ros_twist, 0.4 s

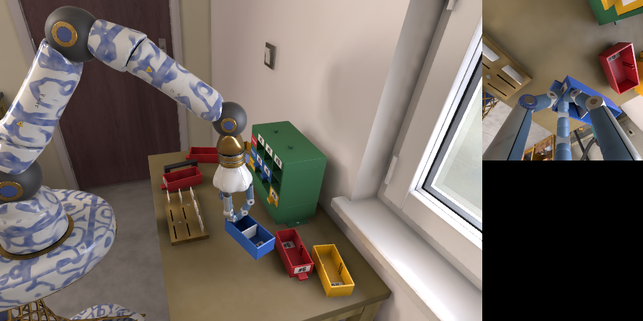R 526 -118 102, 4 -10 -99, 38 -92 11, 0, tips 0 -9 147, 5 4 146, -5 4 146. Base. Camera 347 -651 619, 28 80 -53, 95 -31 4

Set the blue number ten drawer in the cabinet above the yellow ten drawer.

twist: {linear: {x: -0.014, y: 0.095, z: 0.070}, angular: {x: 0.13, y: 0.18, z: 1.30}}
gripper: {position: 0.041}
thumb: {thumb_x: 0.000, thumb_y: 0.009, thumb_z: -0.010}
index: {index_x: -0.010, index_y: -0.007, index_z: -0.016}
middle: {middle_x: 0.009, middle_y: -0.005, middle_z: -0.015}
cmd_vel: {linear: {x: 0.000, y: 0.000}, angular: {z: 0.000}}
